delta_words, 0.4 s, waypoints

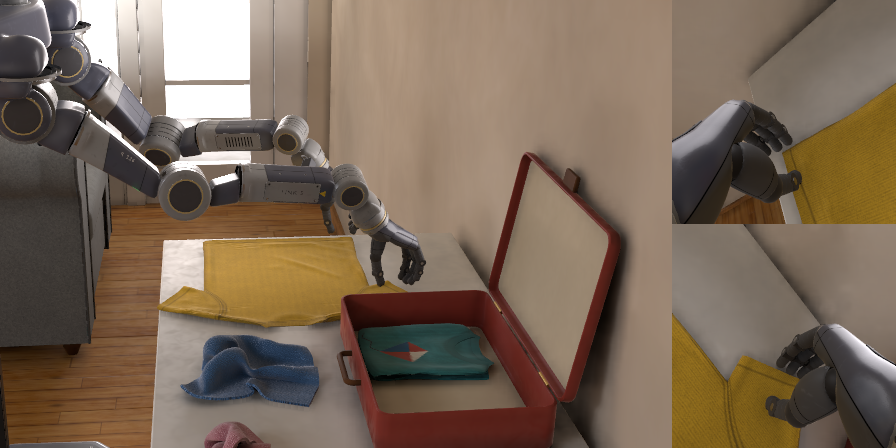R 127 821 1902, 0 100 0, 87 0 49, 36, tips 15 22 125, 21 72 125, 3 72 126, -12 73 122, -28 75 109. L 30 820 2170, 0 100 0, -99 0 -13, 32, tips 14 -23 124, 21 -70 126, 4 -70 125, -13 -71 122, -28 -73 109. Base. Camera 858, 1 35 94, 100 -2 0

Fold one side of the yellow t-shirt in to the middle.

R left 2 down 21 away 1 open 1t500500500i500499500l500500500 L left 2 down 21 open 1t500500500i500500500m500500500l500500500 B500500500
